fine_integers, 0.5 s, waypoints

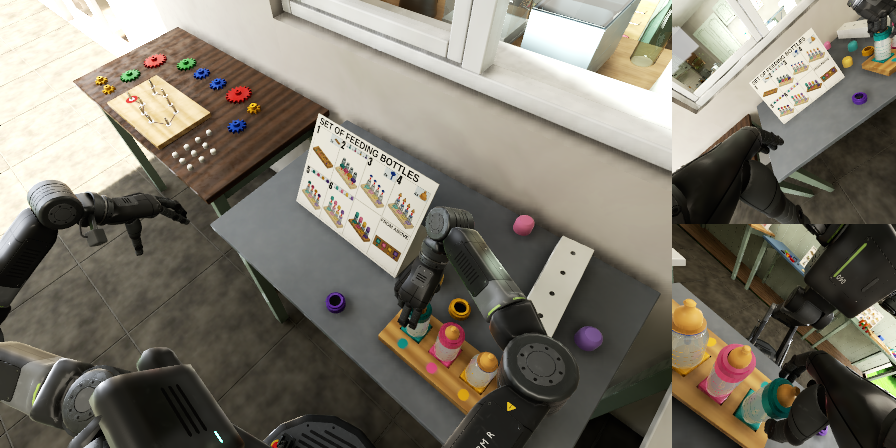R 459 -137 143, -1 0 -100, -98 22 1, 59, tips 15 10 124, 24 84 125, 6 84 125, -10 40 66, -22 39 60. L 330 434 292, 0 -1 -100, -94 34 0, 96, tips 15 12 123, 21 -106 124, 4 -106 125, -13 -107 122, -28 -104 102. Base. Camera 97 -199 974, 49 33 -81, 45 -89 -10
45888,-13655,14312,19599,-24504,-122,5918,1540,963,12440,2429,8355,12509,616,8406,12544,-1002,4021,6595,-2164,3878,5993,33048,43417,29227,18066,-25670,97,9600,1505,1199,12309,2108,-10568,12423,400,-10621,12529,-1253,-10689,12155,-2814,-10438,10221,0,0,0

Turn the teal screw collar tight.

45940,-13780,14247,19579,-24488,15,4888,1540,1463,12440,2329,7755,12509,616,7906,12544,-1019,4004,6575,-2120,3924,5962,33033,43365,29254,18165,-25606,212,9600,1505,1199,12309,2108,-10566,12423,400,-10620,12529,-1253,-10689,12155,-2814,-10438,10221,25,6,2
